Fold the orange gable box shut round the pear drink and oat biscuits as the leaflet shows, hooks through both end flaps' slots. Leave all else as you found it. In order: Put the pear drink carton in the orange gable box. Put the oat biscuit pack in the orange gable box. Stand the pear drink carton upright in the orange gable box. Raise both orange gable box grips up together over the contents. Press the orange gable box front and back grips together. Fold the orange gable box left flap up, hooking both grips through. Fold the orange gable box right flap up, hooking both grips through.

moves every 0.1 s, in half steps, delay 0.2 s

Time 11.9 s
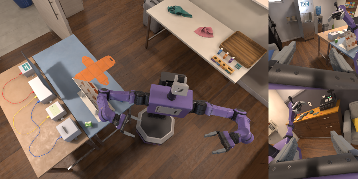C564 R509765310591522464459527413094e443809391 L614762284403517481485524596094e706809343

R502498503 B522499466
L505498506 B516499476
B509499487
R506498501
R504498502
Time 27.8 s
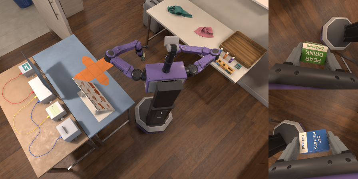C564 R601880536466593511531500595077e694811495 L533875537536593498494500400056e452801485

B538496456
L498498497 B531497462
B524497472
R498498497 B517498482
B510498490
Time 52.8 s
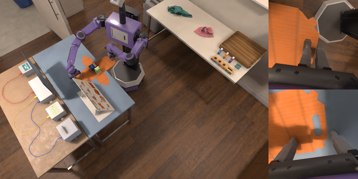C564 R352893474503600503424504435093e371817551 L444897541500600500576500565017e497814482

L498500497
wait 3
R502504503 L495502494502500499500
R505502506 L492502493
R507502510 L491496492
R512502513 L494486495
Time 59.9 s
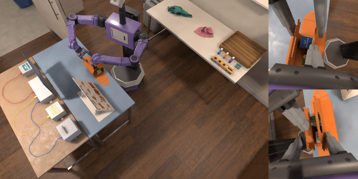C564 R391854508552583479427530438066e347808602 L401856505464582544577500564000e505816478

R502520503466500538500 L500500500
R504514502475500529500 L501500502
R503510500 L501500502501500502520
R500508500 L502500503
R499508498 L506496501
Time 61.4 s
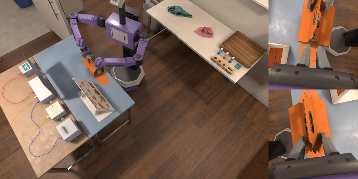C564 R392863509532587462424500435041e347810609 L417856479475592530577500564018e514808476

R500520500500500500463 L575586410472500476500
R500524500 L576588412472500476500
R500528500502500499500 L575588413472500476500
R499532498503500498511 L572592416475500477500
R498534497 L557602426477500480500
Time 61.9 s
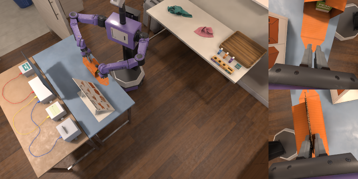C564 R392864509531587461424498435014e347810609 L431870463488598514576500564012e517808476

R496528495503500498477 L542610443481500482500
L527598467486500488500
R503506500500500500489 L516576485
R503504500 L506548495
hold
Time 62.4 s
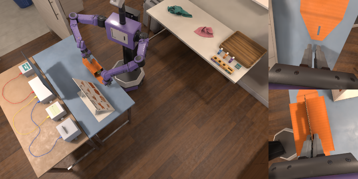C564 R391869509532587462424500435007e347811609 L440891451500600501576499565012e517814475

hold
L500506500
hold
hold
R499502498502500499485 L501504504
L500502510
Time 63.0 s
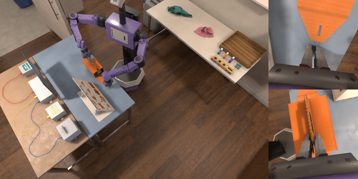C564 R392869509532587462424500435015e347811609 L440894451500600500576500565012e517815475

R497500500498500497500 L498502514
R497498502495500496500 L493502518
L490502517
L489502516
R500502500499500498500 L491498512e497506500
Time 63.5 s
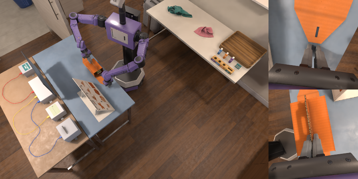C564 R391869509533586461424500435006e347812609 L440894453500600500576500565012e517815475

R500502497500500500500 L493494508
R502504496501500502500 L494484505
R504502495501500502500 L494468505501500502500
L490450510512500509500
L485432516522500519500
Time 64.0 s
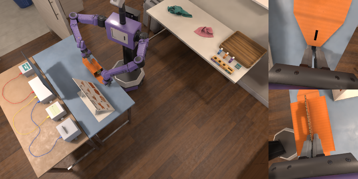C564 R391869509532587462424500435006e347811609 L439893454501600500576500565012e517815475

L479420521531500527500
L472410529536500531500
L461410542538500534500
L451414552538500534500
L441426565539500535500
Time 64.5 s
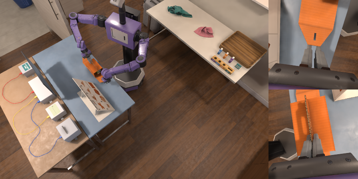C564 R392869509532587462424500435006e347811609 L435879458487598516576500565012e521813475

L436440571538500534500
L431456578537500532500
L428470580532500529500
L428484580523500520500
L434492575
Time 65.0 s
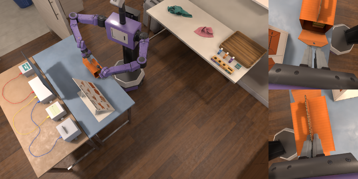C564 R392869509532587462424500435006e347811609 L424866472467586539576500564012e522816475

L453498553
L473498531
hold
hold
hold
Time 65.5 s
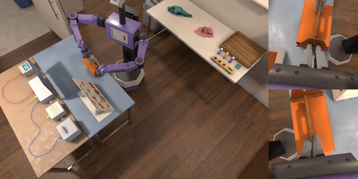C564 R392869509532587462424500435006e347811609 L414864483462580546576500564012e517820475

hold
hold
hold
L501502502
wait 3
L490496513
R501502502 L480494523
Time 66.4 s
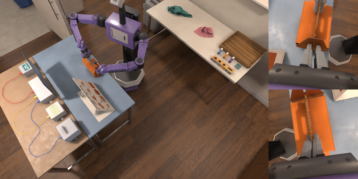C564 R392869509532587462424500435006e347811609 L414865484461580546576500564012e517820475

L475496529
L475502527
R500502500 L482506519
L486508515
L492506509
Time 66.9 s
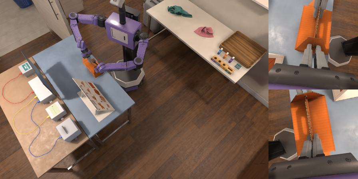C564 R392869509532587462424500435006e347811609 L410864488461580546577500564012e514820476

L495506506
hold
L496504505
hold
hold
R502500499500500500518
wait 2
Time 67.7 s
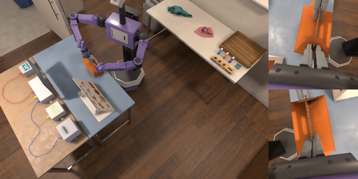C564 R392869509532587462424500435009e347811609 L409865489461580546576500565012e513820476

hold
R493480508
R478446524
R459424546504500502500 L505504494
R440426566508500507500 L515502484
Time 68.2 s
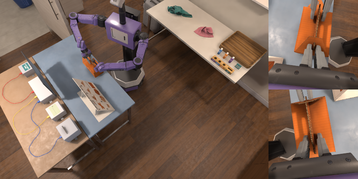C564 R392868510532587462424500435024e347811609 L409865489461580546576500564012e513821476

R427454583514500512500 L524504472
R420492593520500517500 L529508465
R418528597526500521500 L527520467
R417556598530500523500 L524532472
R417574596530500523489 L517542480
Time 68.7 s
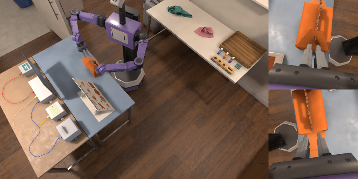C564 R379858524526591468424499435024e349811622 L412866485461580546576500564012e516821476

R420582593531500524500 L512546486
R423586591529500525500 L506550495
R423588591529500525500 L501552502
R432596582528500524500 L496552505
R444606565526500521500 L493552508
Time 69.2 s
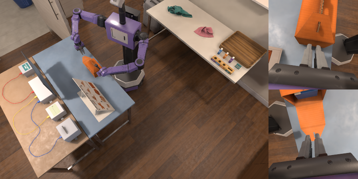C564 R364872542512598486424500435013e352817632 L415874482461580546576500564012e518824476

R462606546520500517500 L493542508
R478590527 L495528504
R491564514 L498514501
hold
R500516503
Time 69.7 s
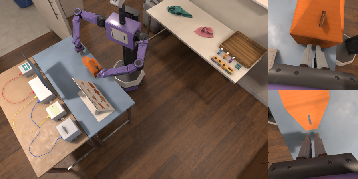C564 R355891552501600500424501435013e353819635 L414883483461580546576500564012e517828476

hold
hold
hold
R505504494 L498500504
R510502490 L498500507
R514502485 L498500507
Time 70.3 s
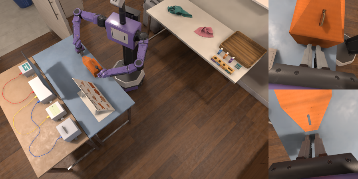C564 R355894553500600500424500435013e353819634 L414883483461580546576500564012e516828476

R515502484
R512500486
R508500491
R504498495
R504492495
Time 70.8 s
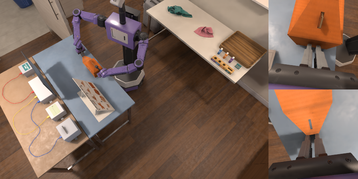C564 R357894550500600500424500435013e352818632 L414883484461580546576500564012e516828476

R504482495 L498500501
R505468494497500500500
R508450491488500491500
R514434485478500481500
R522418476469500473500
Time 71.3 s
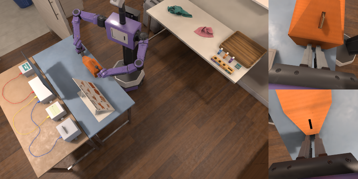C564 R357891550500600500424500435013e351818631 L414883483461580546576500565012e517828476

R529410468464500469500
R539408455462500466500
R547414447461500465500
R558426434461500465500
R564438426462500466500
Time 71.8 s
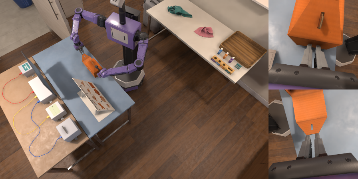C564 R362875544517596480424500435013e355820639 L414883484461580546576500565012e516828476

R570454420463500468500
R571468418468500471500
R571482418477500480500
R566492425486500488500
R549498445
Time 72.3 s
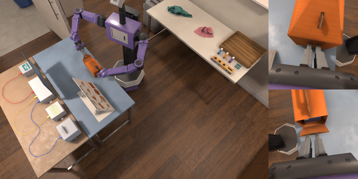C564 R375865529536583458424500435013e354819637 L414883484461580546576500564012e516828476

hold
R512500489
hold
hold
hold
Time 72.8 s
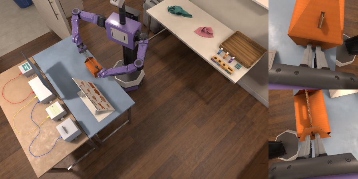C564 R382864521539580455424500435013e351815629 L414883484461580546576500564012e516828476

R510496487e495498486
R521494474500502500500e489494473
R524496469
R524502472
R517506480
R512508486
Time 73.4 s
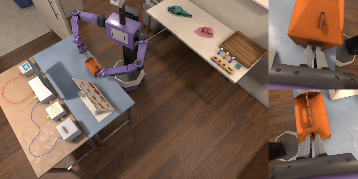C564 R384864518539580454424500435013e350814626 L414883484461580546576500564012e516829476

R508506491
hold
R505504496
hold
hold
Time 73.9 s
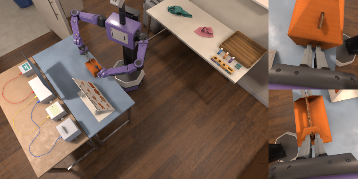C564 R387865515538580454423500436013e349813622 L414883484461580546576500565012e516829476

hold
R490474513 L510470490491500492500
R476448528501500502500 L519438478482500483500
R466428541510500510500 L522408473476500478500
R464426545522500519540 L519394478472500476500
R465428544531500527540 L514386485476502478500
R466432538533500527539 L509384486480500483540
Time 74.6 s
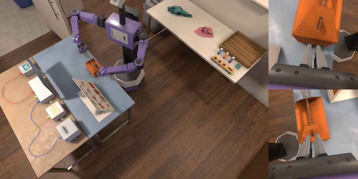C564 R384859518537581455423500436013e350814626 L416876481466585540576500565012e516822476

R475450527527500522500 L507384490489500488540
L504388492494500495540
L503416498498500497518
L502452499
hold
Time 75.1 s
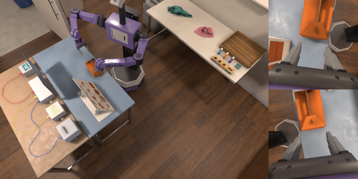C564 R378848525524592471423500436070e349808623 L418851478476593529576500564070e514804477

hold
hold
hold
hold
hold
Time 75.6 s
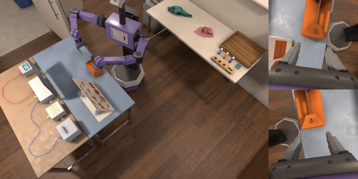C564 R378847525524593472423500436070e349808622 L418847478476593528576500564070e513802478

hold
hold
hold
hold
hold
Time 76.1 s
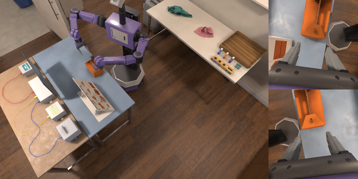C564 R378847525524593472423500436070e349808622 L418847478476593528576500564070e513802478

hold
hold
hold
hold
hold
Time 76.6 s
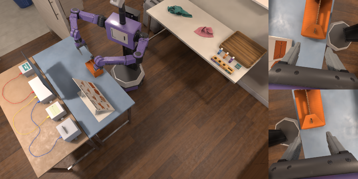C564 R378847525524593472423500436070e349808622 L418847478476593528577500564070e513802478

done
